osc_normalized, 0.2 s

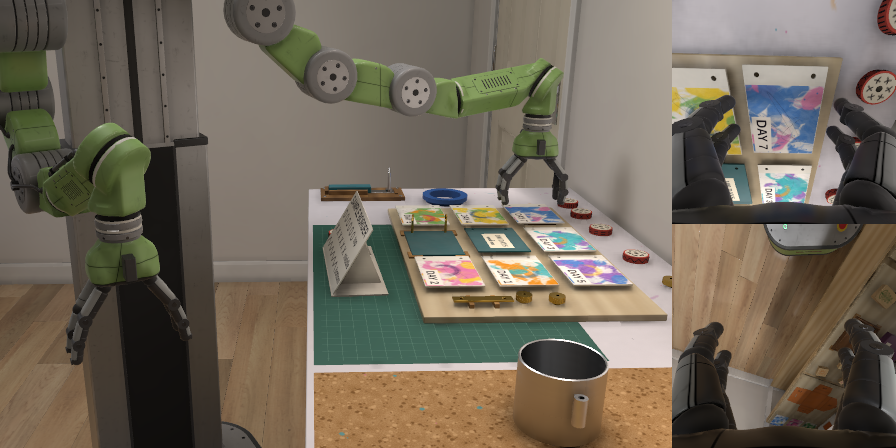R 404 -139 30, 0 0 -100, 0 100 0, 126, tips 18 -74 147, 18 74 147, -18 74 147, -18 -74 147. L 184 790 56, 0 0 -100, 45 89 0, 106, tips 18 62 146, 18 -61 146, -18 -61 146, -18 61 147. Base. Camera 1339 -315 490, -84 45 -31, 47 88 0

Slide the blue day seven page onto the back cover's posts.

[0.000, 0.000, 0.000, 0.000, 0.000, 0.000, -1.00, 0.000, 0.000, 0.000, 0.000, 0.000, 0.000, 0.000, 0.000, 0.000, 0.000, 0.000, 0.000, 0.000, 0.004, 0.001, 0.000, 0.000, 0.000, -0.70, 0.000, 0.000, 0.000, 0.000, 0.000, 0.000, 0.000, 0.000, 0.000, 0.000, 0.000, 0.000, 0.000, 0.000, 0.000]
